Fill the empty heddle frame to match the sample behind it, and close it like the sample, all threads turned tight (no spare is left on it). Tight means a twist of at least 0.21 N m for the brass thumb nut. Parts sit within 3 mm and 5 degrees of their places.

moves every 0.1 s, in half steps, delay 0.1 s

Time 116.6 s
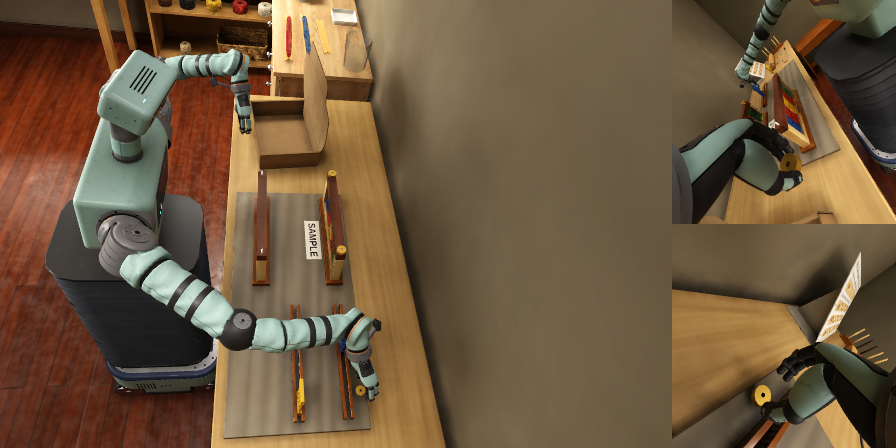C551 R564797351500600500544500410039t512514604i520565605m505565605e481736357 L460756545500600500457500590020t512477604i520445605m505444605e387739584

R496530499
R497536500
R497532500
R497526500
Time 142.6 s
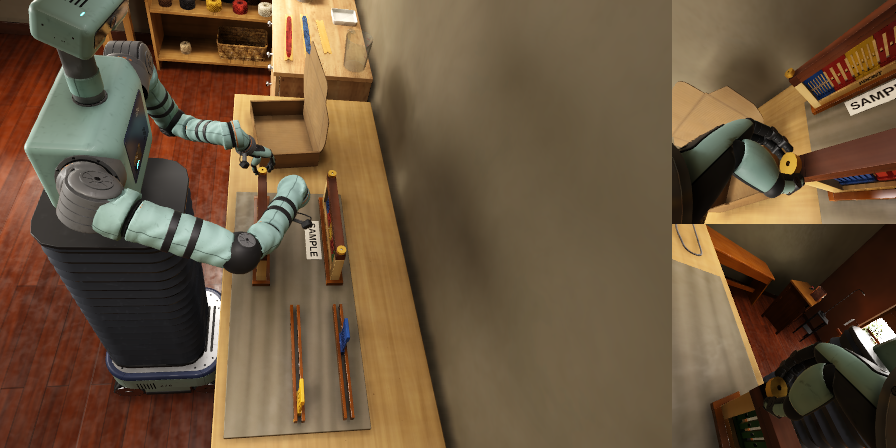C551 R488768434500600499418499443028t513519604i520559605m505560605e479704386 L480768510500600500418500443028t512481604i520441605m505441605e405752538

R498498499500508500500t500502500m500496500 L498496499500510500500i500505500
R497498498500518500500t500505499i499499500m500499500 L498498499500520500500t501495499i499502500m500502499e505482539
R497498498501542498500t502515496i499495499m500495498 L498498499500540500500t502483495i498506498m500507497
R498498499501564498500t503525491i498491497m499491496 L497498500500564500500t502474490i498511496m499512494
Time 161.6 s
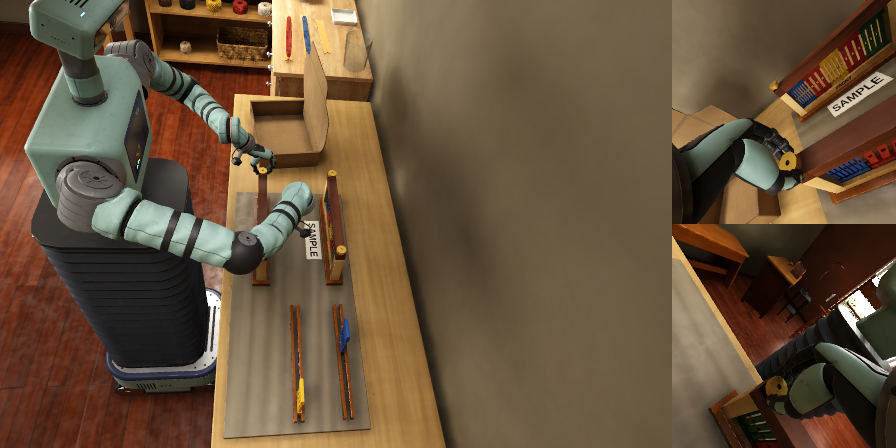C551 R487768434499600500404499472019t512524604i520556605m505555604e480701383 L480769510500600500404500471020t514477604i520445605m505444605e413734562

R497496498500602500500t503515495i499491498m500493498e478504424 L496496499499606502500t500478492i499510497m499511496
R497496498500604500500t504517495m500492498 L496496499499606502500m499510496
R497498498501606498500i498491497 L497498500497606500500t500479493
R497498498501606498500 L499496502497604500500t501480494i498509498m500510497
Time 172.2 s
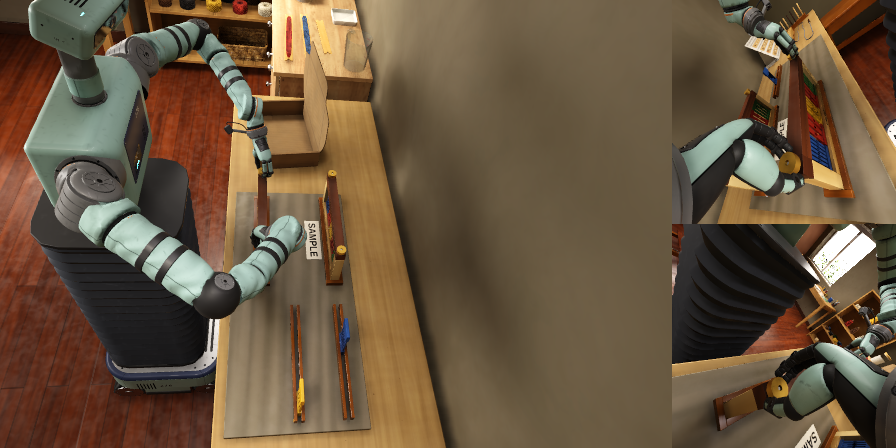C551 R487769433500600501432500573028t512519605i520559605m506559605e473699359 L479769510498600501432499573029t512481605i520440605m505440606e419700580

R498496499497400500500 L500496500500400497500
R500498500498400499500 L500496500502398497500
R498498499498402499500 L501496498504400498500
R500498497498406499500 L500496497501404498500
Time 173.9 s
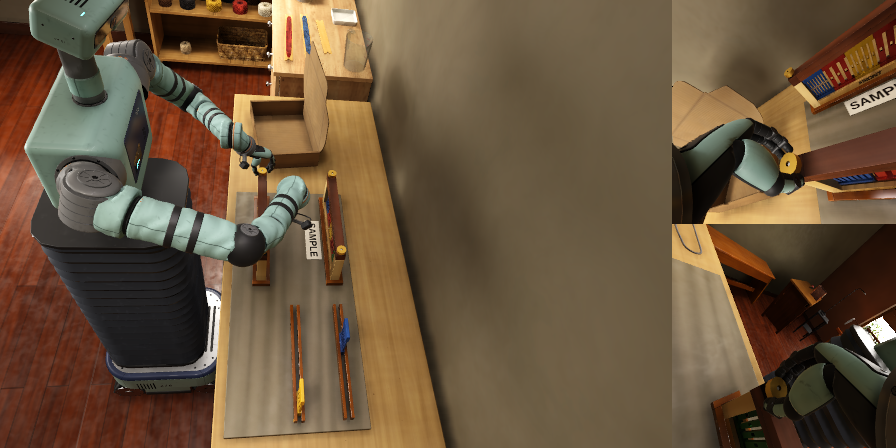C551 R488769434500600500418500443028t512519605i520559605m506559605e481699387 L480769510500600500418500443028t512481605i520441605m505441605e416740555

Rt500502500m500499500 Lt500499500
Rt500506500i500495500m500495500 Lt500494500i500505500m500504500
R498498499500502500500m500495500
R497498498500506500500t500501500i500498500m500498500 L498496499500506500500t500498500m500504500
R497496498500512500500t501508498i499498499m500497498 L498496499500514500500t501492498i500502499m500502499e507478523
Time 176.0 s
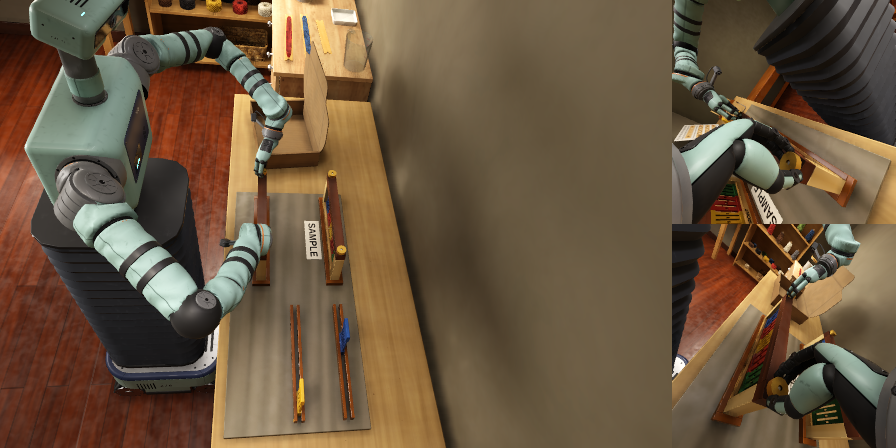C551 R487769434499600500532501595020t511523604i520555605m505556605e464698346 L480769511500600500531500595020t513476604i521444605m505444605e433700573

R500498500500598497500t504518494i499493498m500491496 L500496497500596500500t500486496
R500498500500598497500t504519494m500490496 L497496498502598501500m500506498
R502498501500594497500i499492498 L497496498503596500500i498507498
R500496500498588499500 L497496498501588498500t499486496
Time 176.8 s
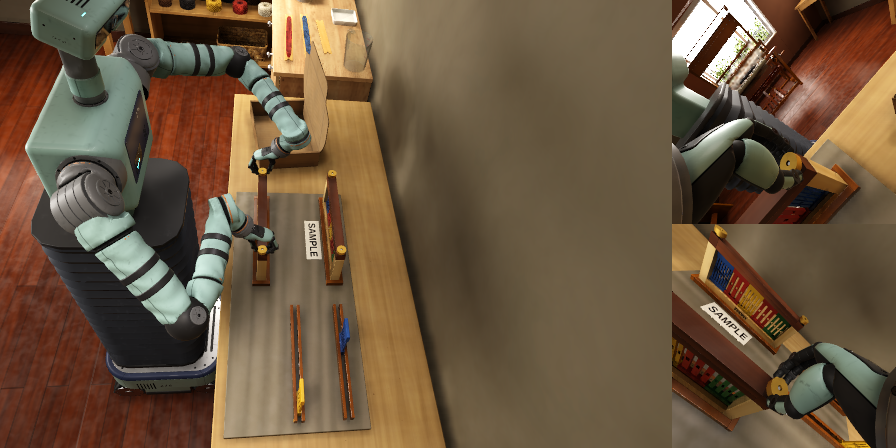C551 R487769434500600501600500503019t511523604i520554605m505556605e454730358 L480769510500600499600500503021t513477605i520444605m505444605e454701555

R498496499498506499500t505517495
Rt505516495i499495498m499492497 L497496498
hold
hold
Rt505513496i499496499m500493497 Lt498488497i499506499m500505498
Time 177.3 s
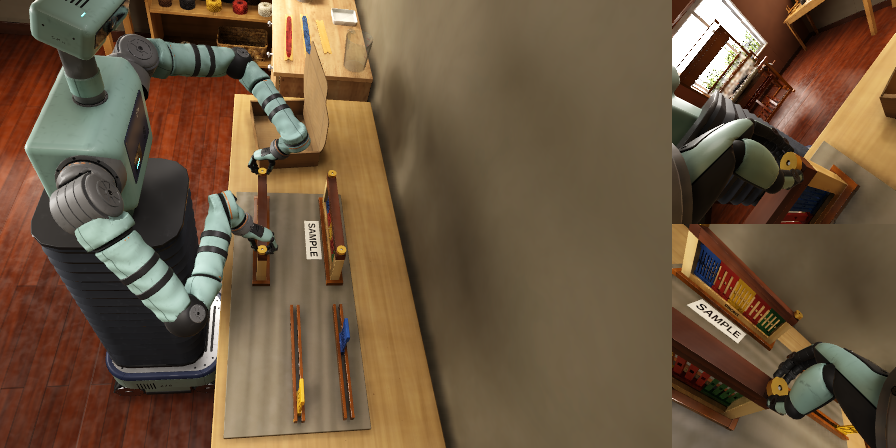C551 R487769434500600500600500493020t511523604i520554604m505556605e452734362 L480769510500600500600500493021t513477605i520444605m505444605e455701553

Rt502506499i499498500m500497499 Lt499495499i500503499m500502499
R498496499500500500500t500499500i500501500m500501500 Lt500501500i500499500m500499500
R498496499500496500500t500499500i500501500m500501500 L497496498498496499500t500501500
R497498498500484500500t500499500i500502500m500502500 L498496499500484500500t500501500i500498500m500498500
R496498499500468500500t500499500i500502500m500502500 L498498499500468500500t500502500i500498500m500497500
R498498499500450500500t500497500i500503500m500503500 L498498499500450500500t500503500i500497500m500496500
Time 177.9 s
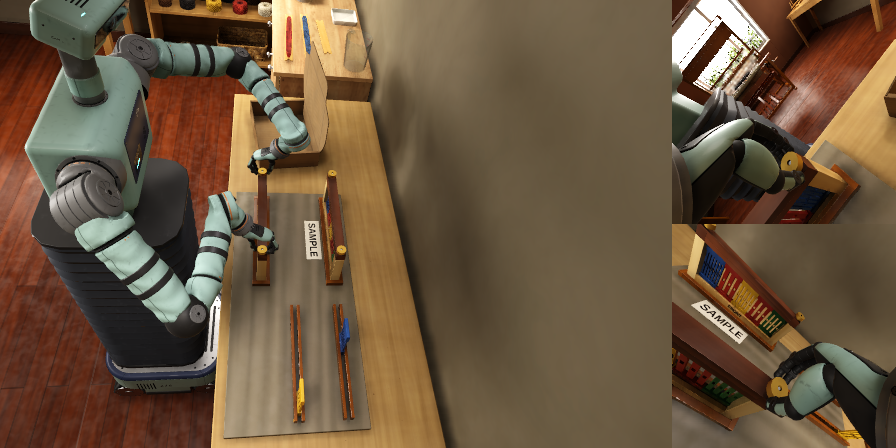C551 R487769434501600500600499498024t511521604i520556605m505558605e453732360 L480769510500600500600500498025t514479605i520442605m505442605e455701554

R498498499500438500500m500502500e518434448 L500498500500438500500i500498500m500498500
R497496500500432500500i500501500m500501500 L500498500500432500500
R497496500502428501500t501499500 L497498500500430500500t499501500
R496498499500428503500i500501500 L499498502498430499500
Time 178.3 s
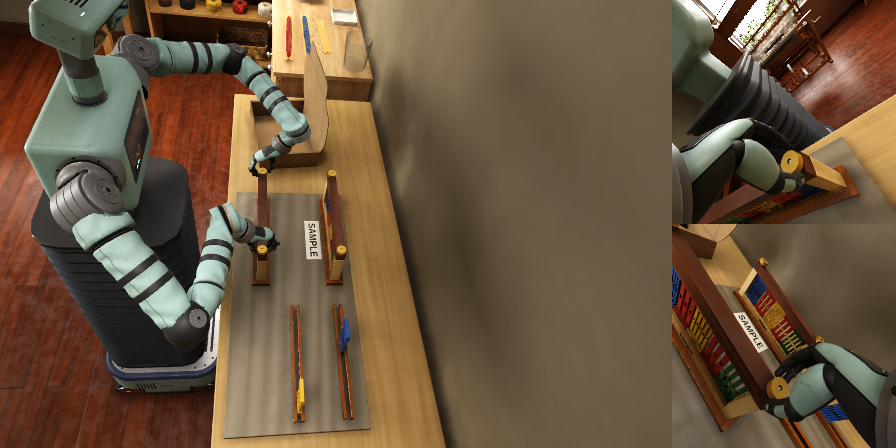C551 R487769434501600500591499541029t510518604i520559605m505561605e457720350 L480769510500600500591500542030t514482605i520440605m505439605e449702559

R496498499502434501500t502500500 L499496502498436499500
R498496499502460501500i500502500 L499496502500460500500
hold
R498498499500498500500 L498498499
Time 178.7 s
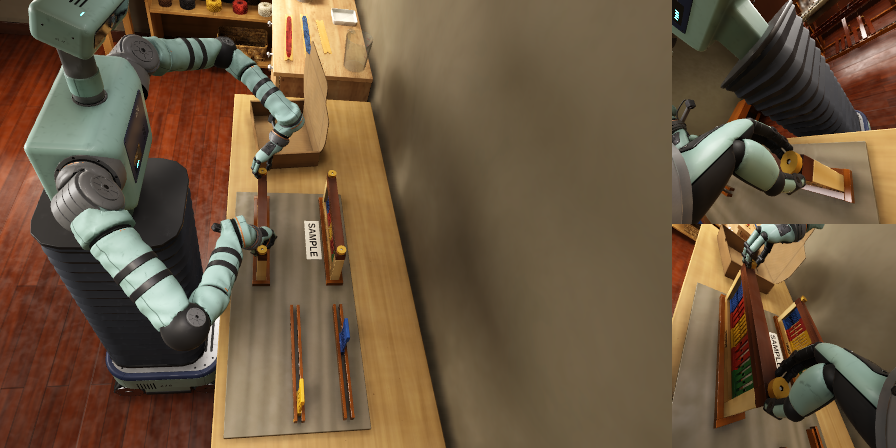C551 R487769434500600500564500577030t512518604i520560605m505561605e459709345 L480769510500600500564500577030t513482605i520440605m505439605e442702566

hold
hold
Rt500503500i500499501m500497500 Lt500495500i500503500m500503500
Rt500505500i500496501m500495500 Lt500493500i500505500m500505500
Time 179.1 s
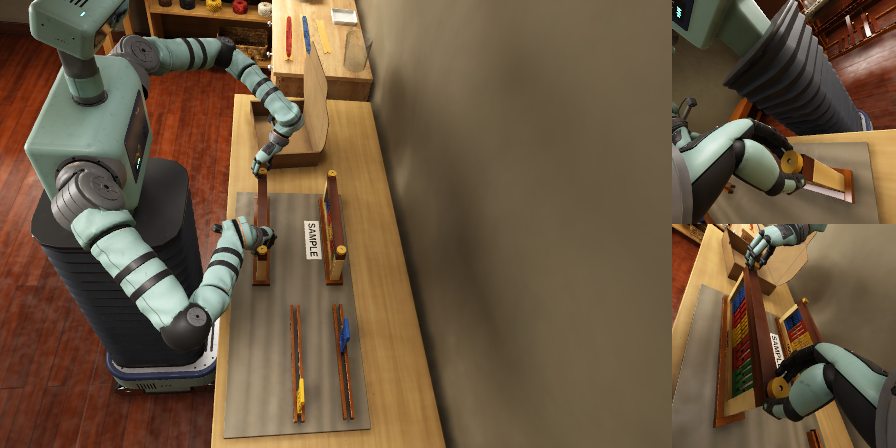C551 R487769434500600500563500577030t512518604i520561605m505561605e459709345 L480769510500600500563500578030t513482605i520440605m505439605e442702566

Rm500495500 Li500505500m500505500
Rt500504500i500494500m500495500 Lt500498500i500505500m500505500
R498498499500502500500t501505499i499496499m500497499 L498496499500502500500t500493498i499503499m500502499
R498498499500506500500t502517495i499492497m500492496 L498498499500506500500t501482494i498509497m500506497e508494496
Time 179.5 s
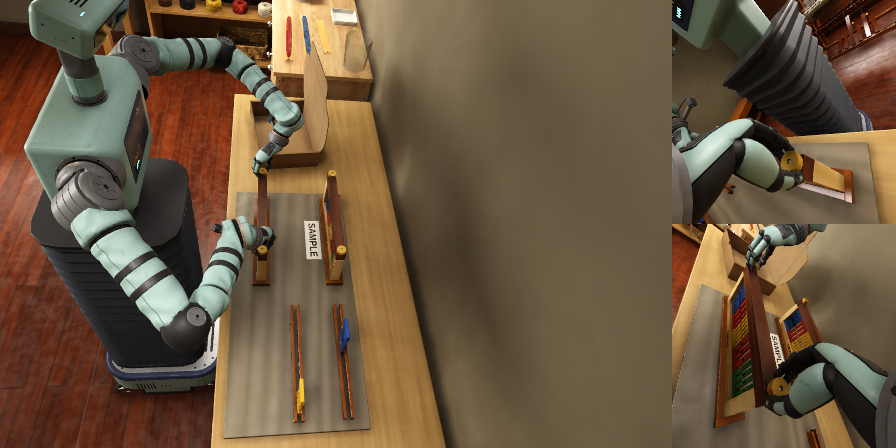C551 R487769434500600500564500577022t513522605i520556606m505557606e459709345 L480769510500600500563500577022t513478605i521443606m505444606e442702566

R500498500500524500500t503527489i498488495m499486493 L497498500500524500500t503473489i498513495m500510495
R500498500500542500500t502525490i498489496m499487494 L496496499500540500500t502482494i499509498m500506498
R498496499501548498500t502521493i499492498m499489496 L497496498500548500500i499510497m500506498
R500496500501548498500t503523491i498491497m499488495 L496496499500550500500t501480493i499511497m500507497
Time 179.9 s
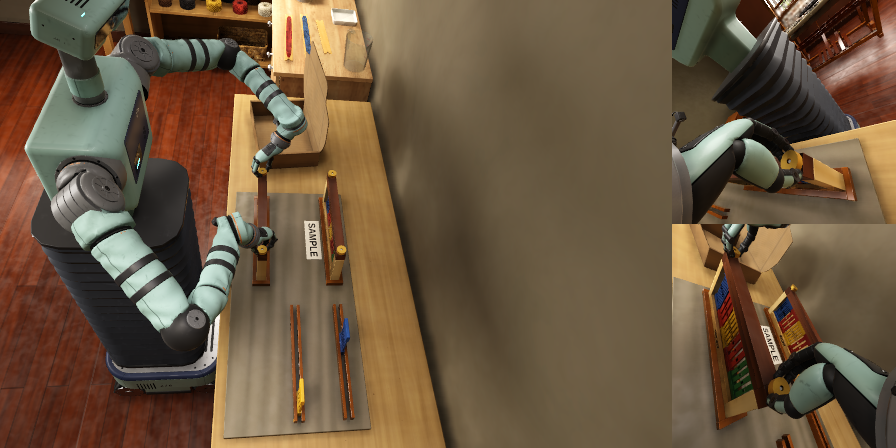C551 R487769434500600500579500561018t512524604i520553604m505556605e458713346 L480769510500600500578500562019t514476604i520443605m505445605e445702564

R501496498498548499500t504525490i498490497m499486495 L496496499501550498500t501478492i499513497m500508497
R500496497498550499500t505525490i498491497e498536532 L494498501501550498500t501477491i498513496
R500496497498550499500t505523491i499492497m500487495 L494498501500550500500i498512496
R501498496498550499500t506521492 L496498502502550501500t500479492m500507497
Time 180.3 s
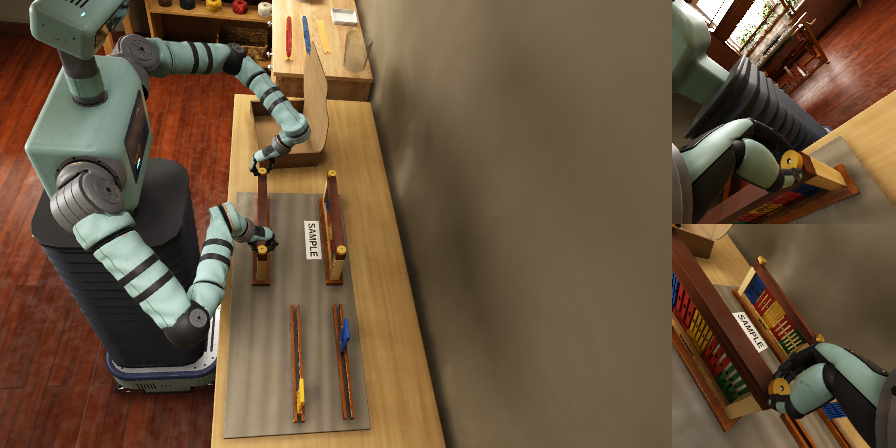C551 R487769435500600500596500529018t510524604i520553605m505557605e456722352 L480769510500600499596500529019t514476605i520443605m505446604e451701558

R501498496498550499500t506520493i499493498m499488495 L496498502502550501500
R501498496498546499500t507519493i498494498 L496498502501546498500
R501498496498530499500t507518494i498495499 L496496502501530498500
Rt508518494m499489495 Lt497477491i500513496
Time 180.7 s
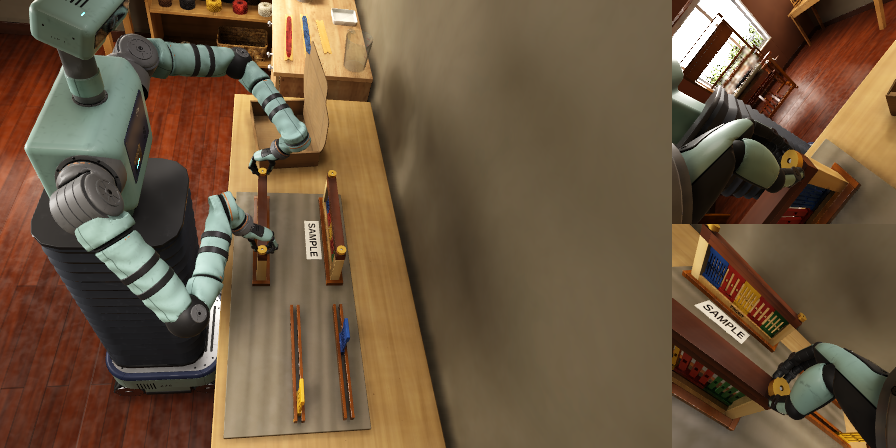C551 R487769435500600500600500497018t509524604i521552604m506557605e453732361 L480769510500600499600500498019t516476604i519443605m505447604e455701553

Ri498496499 L498498503
hold
Rt507514496i499497499m499492497 Lt497482494i499510497m500504498
Rt502505499i500499499m500497499 Lt498494498i499503499m500501499
Rt500499500i500501500m500501500 Lt500501500i499500500m500499500
R499498494500500500500t500499500i500501500m500501500 L498498503500500500500t500501500i500499500m500499500
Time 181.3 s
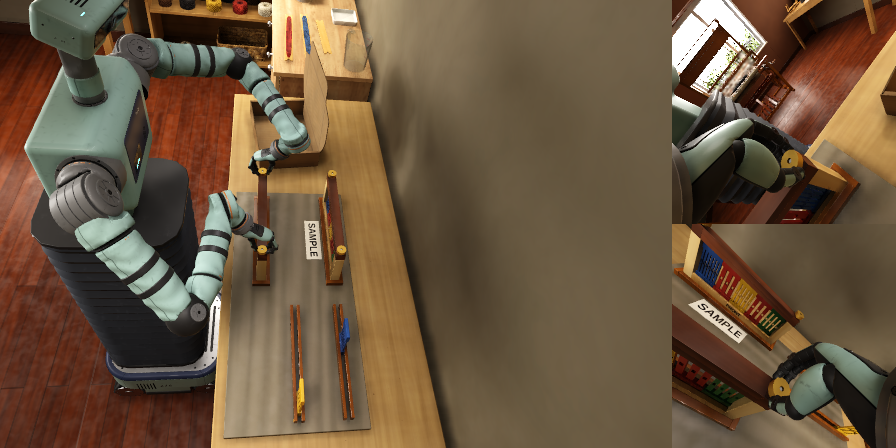C551 R487769435500600500600500493019t509523604i521553605m506557605e453733362 L480769510500600499600500493019t517476605i520442605m505447604e455701553

R498498496500496500500t500499500i500502500m500502500 L498498503500496500500t500501500i500498500m500498500
R497498498500484500500t500499500i500502500m500503500 L498498503500484500500t500502500i500497500m500497500
R497498500500468500500t500497500i499503500m500504500e517462468 L499496502500468500500t500503500i500497500m501496500
R497498500500450500500t500497500i499503500m500501500 L498496499500450500500i500499500
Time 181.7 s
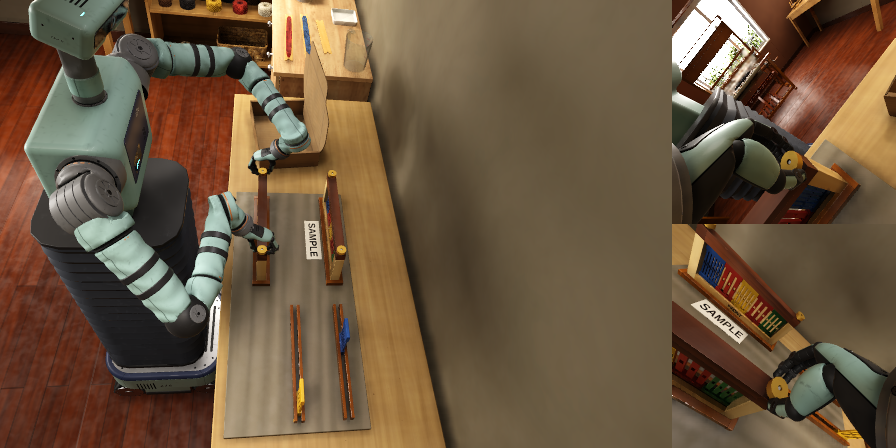C551 R487769434501600500600499498025t509521604i521556605m506560605e453732360 L480769510500600499600500499025t517479605i520440605m504444604e454701554

R496496499500436500500 L498498499500438500500i500501500
R496496499500430503500t502499500i500502500 L497498500500432500500t498501500i500501500m500499501
R497496500500428503500t503500500i500502500 L497496500500430500500t497501500m500499501
R496496499502428501500t503500500 L499496502500430500500t497501500m500498501
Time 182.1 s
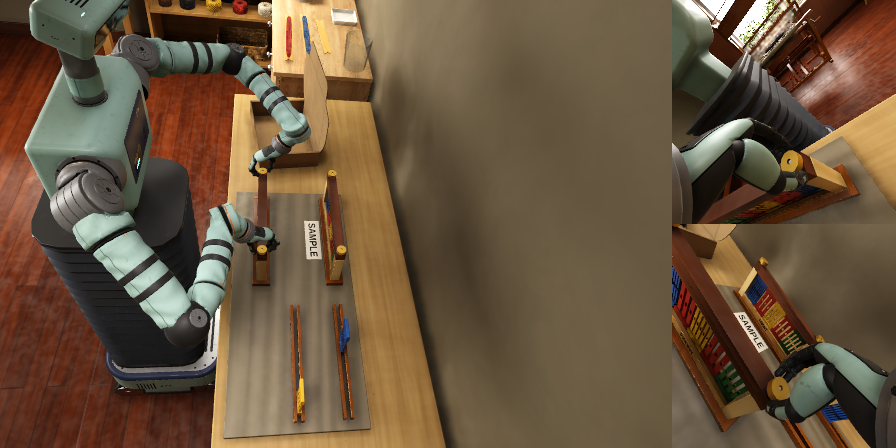C551 R487769434501600500594499535029t508518604i520558605m506561605e457719350 L480769510500600500593500536028t517481605i520439605m505441604e449702560

R496496499502432501500e515438474 L500496500500436500500
R498496499500458500500t502500500 L500498500498462499500t498500500
L499498502498488499500
hold
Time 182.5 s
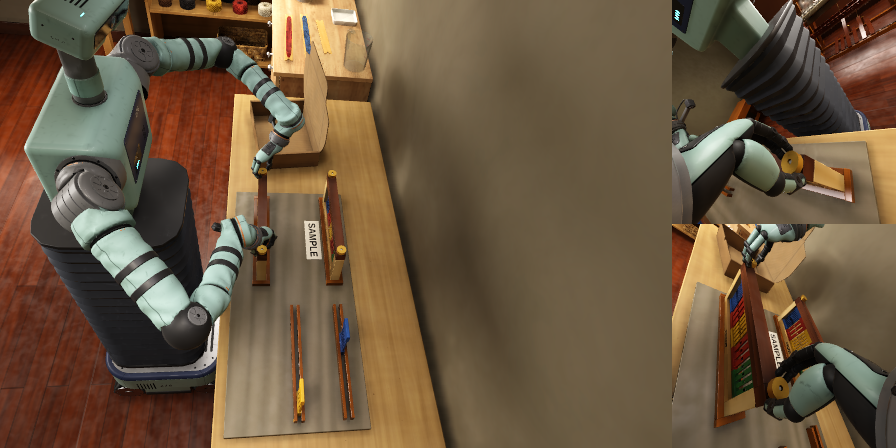C551 R487769434500600500566500575030t512518604i520560605m506561605e459708345 L480769510500600500565500576030t514482605i520440605m505440605e442702566

L498496499500500500500
Rt500502500i500499500m500497500 Lt500497500i500503500m500503500
Rt500504500i500496500m500495500 Lt500494500i500505500m500505500
Rm500495500 L496498499i500505500m500505500
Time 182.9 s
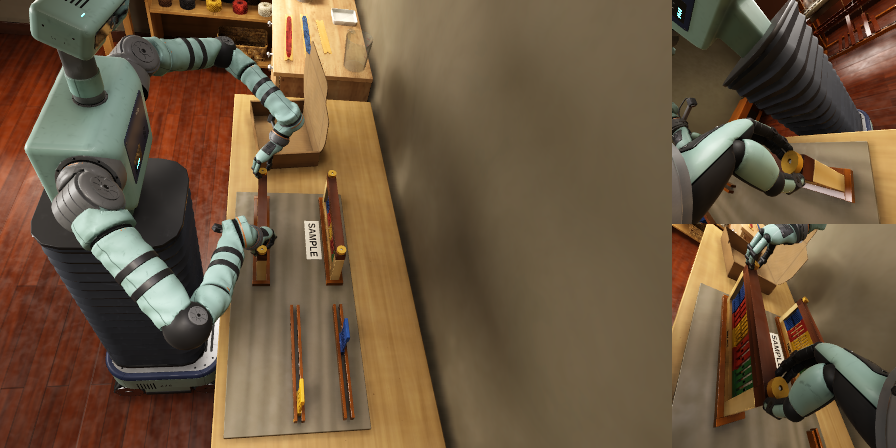C551 R487769434500600500564500577028t513519604i520559605m506559605e459708345 L480769510500600500563500578027t513480605i520441605m505441605e442702567

Rt500504500i500496500m500495500 Lt500495500i500501500m500505500
Rt500501501i500496501m500501500 Lt500494498i500503499m500502499
Rt500499500i500501500m500499499 L498498499500502500500t502482494i499509498m500507497
R497498500501506498500t501512497i499496499m499493498 L498498499500506500500t502479493i499511497m500508496
R498498499501524498500t502523492i498491496m499488495 L497498500500524500500
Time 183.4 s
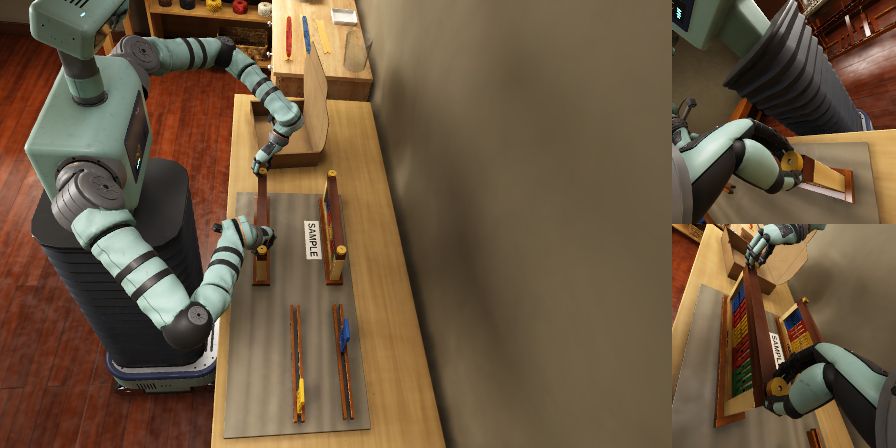C551 R487769434500600500564500577023t513521605i520555606m506557605e460708345 L480769510500600500564500577020t513477604i520443605m505445605e442702566

R498498499500540500500m499489496 L496498499500542500500i499512497m499509497
R500496500500548500500t503522492i499491497m499488495 L496498499500548500500t501478492i498513496
R500496500500550500500t505524491i499490497m499486494 L497496500500548500500t500475490i498515495m500509496
R501496498500550500500t507527489i498489496m500484493 L497498500501550498500t499474489m501509496
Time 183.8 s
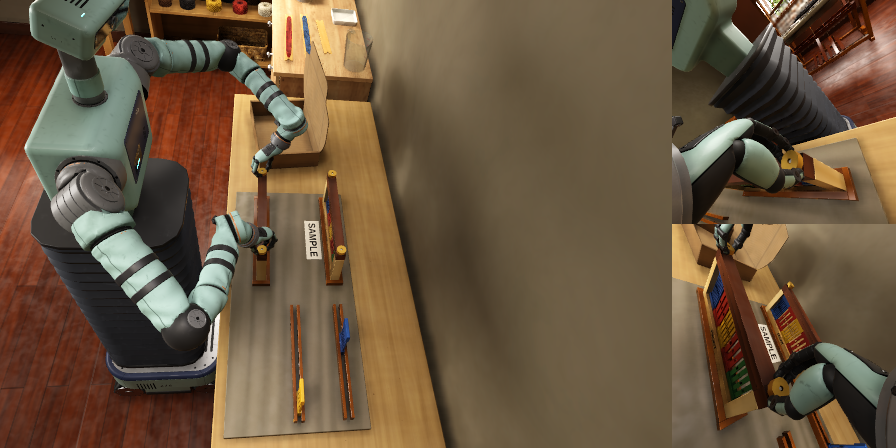C551 R487769434500600500582500558019t509523604i520554604m505557605e458715347 L480769510500600499581500558019t516476604i520443605m504447604e446702562

R500496497500550497500t509527489 L494498501501550498500t497475490
R498498499500548497500t510526489m500487494e497538536 L494498501502550501500t494476490m501507497
R499496502498548499500t510524491i497490497m498488495 L495498504502550501500t492477491
R499496502500550500500t512522492i497491497 L496498505500550500500t490478492i498514496m501506498
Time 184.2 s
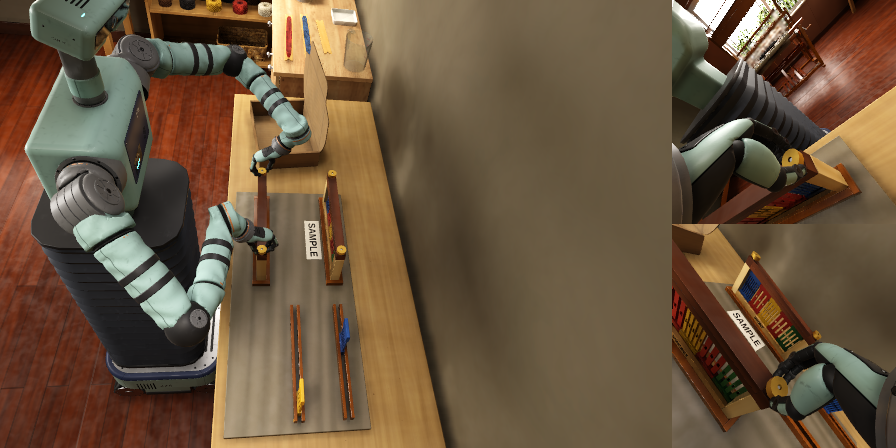C551 R487769434500600501597499524018t507524603i521553604m507555605e456724353 L480769509500600500597500525018t521476604i520443605m504448604e452702557

R500498500500548500500t514521493m498489496 L496498502500548500500
R498498499498530499500t515519494i498493498 L496498499500530500500t489479492i499511497
Rt516519494m500490496 Lt487480492m501506497
Rt517518494m500491497 Li500510497
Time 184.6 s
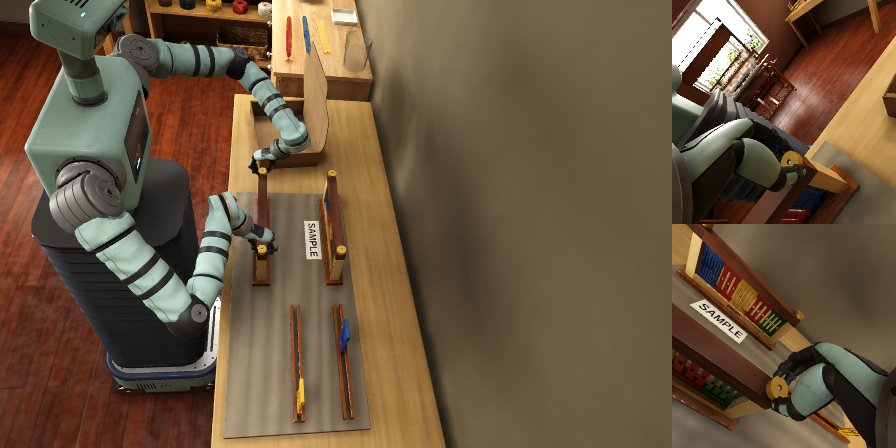C551 R487769434500600501600500494018t504524603i520553604m505555605e454732361 L480769510500600500600500495018t521476604i519444605m505447604e455702553

Rm500492497 Lt486481493m501505498
Rt511513497i498495499m500494498 Lt494486496i499507498m500504499
Rt504504499i499498499m500498499 Lt496495499i499503500m500501500
Rt500499500i500500499m500501500 Lt500501500i499500500m500499500
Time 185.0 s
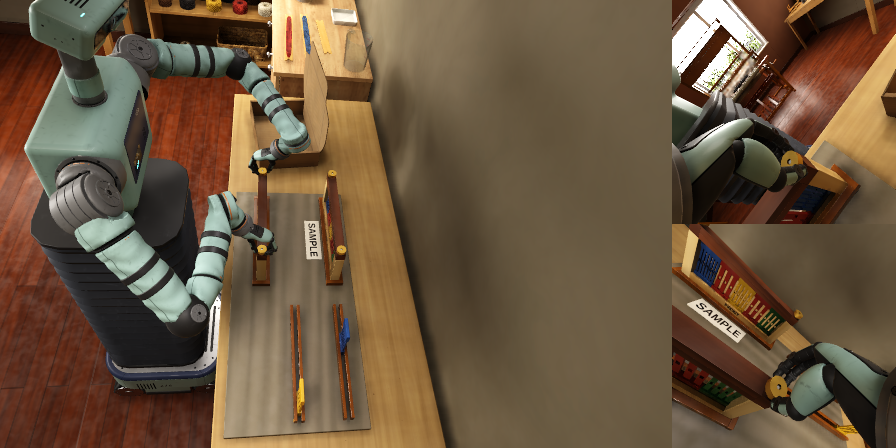C551 R487769434501600500600499493018t506524603i521554605m504554605e453732361 L480769510500600500600500494018t521476604i520444605m505447605e455702553

Rt500499500i500501500m500502500 Lt499501500i500499500
Rt501499500i500502500m500502500 Lt499502500i500498500m500498500
Rt501498500i500503500m500502500 Lt498502500i500497500m500497500
Rt503494500i500506500m500506500 Lt497506500i500494500m500493500
Rt506488501i499510501m500510500 Lt493511500i500491500m500489500
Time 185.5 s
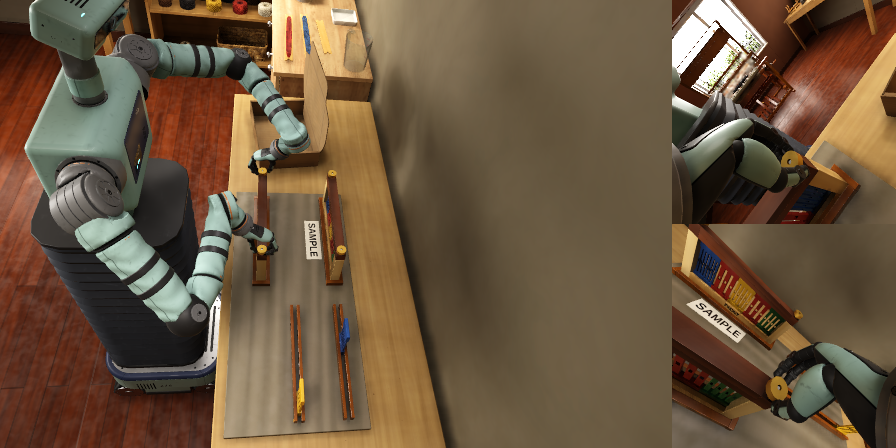C551 R487769434501600500600499492023t504521603i521557605m504557605e453733362 L480769510500600500600500493023t522479604i519441606m505444605e455702553

Rt507491501m501508500 Lt493509500i500494499
Rt505495501 Lt494505500
Rt503499500 Li501499500
Lt498500500
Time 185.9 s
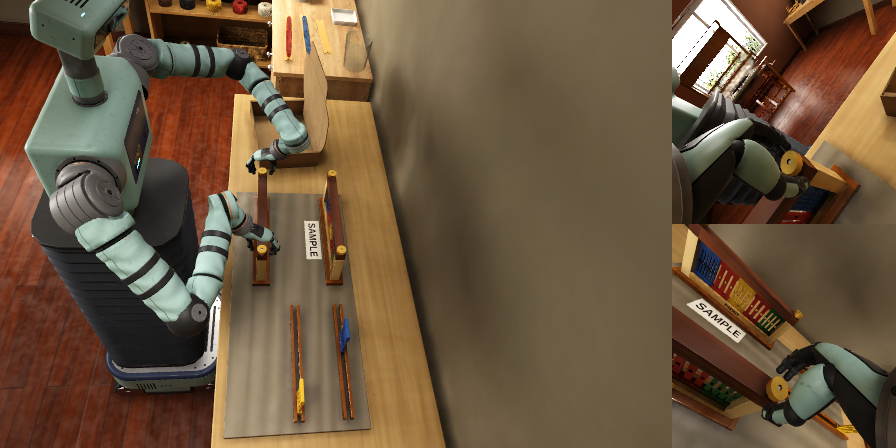C551 R487769434501600500600499492042t511511604i520566606m505566605e453733362 L480769510500600500600500493042t515488604i519434605m505434605e455702553

R498494499t501501500 L499494502
R498476499 L497476500
R498458499e510490503 L497458500
R496450495e512488501 L493448502
